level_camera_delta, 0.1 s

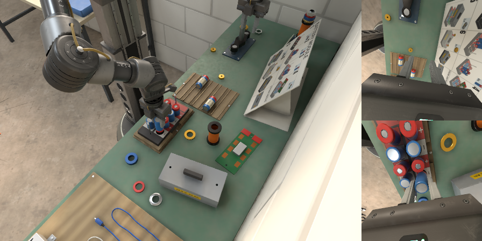R -120 804 562, 0 100 0, 81 0 -58, 31. L 253 637 907, 0 100 0, 80 0 -59, 41. Base. Camera 1708, -3 82 57, 100 4 0

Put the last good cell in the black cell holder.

R500502500500500500469 L500500500 B500500500
